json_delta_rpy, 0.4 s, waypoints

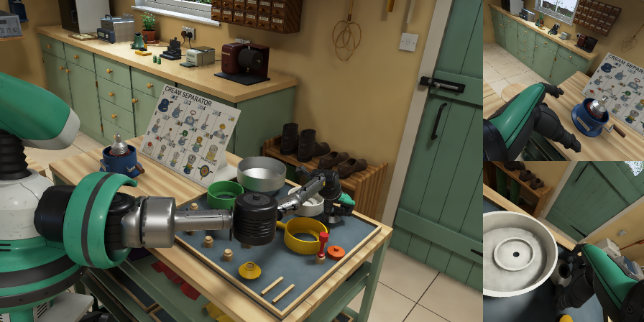R 530 -712 6, 0 0 -100, 78 -63 0, 31, tips 16 16 109, 15 79 109, 6 44 68, -10 40 60, -21 39 54. L 577 243 171, 25 -78 -57, -95 -31 1, 96, tips 15 12 123, 23 -106 124, 6 -106 125, -10 -40 66, -21 -39 60. Base. Camera -562 -569 738, 88 13 -45, 17 -98 5

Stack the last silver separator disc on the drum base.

{"right": {"position": {"x": 0.3, "y": -0.3, "z": 10.7}, "rotation": {"roll": -0.1, "pitch": 0.0, "yaw": 0.0}, "grip": 0.17, "thumb": {"thumb_x": 1.0, "thumb_y": 22.9, "thumb_z": -7.9}, "index": {"index_x": 4.1, "index_y": -23.0, "index_z": -8.5}, "middle": {"middle_x": 0.0, "middle_y": 0.0, "middle_z": -5.0}, "ring": {"ring_x": 0.0, "ring_y": 1.0, "ring_z": -3.4}, "little": {"little_x": -0.1, "little_y": 1.1, "little_z": -2.3}}, "left": {"position": {"x": 0.3, "y": -0.4, "z": -0.1}, "thumb": {"thumb_x": 0.0, "thumb_y": -0.3, "thumb_z": 0.1}, "index": {"index_x": -0.6, "index_y": -0.1, "index_z": 0.0}, "middle": {"middle_x": -0.5, "middle_y": 0.0, "middle_z": 0.0}, "ring": {"ring_x": -0.1, "ring_y": 0.0, "ring_z": 0.0}, "little": {"little_x": 0.6, "little_y": 0.1, "little_z": 0.5}}, "base": {"forward": -0.1, "left": 0.0, "turn_left": 0.0}}
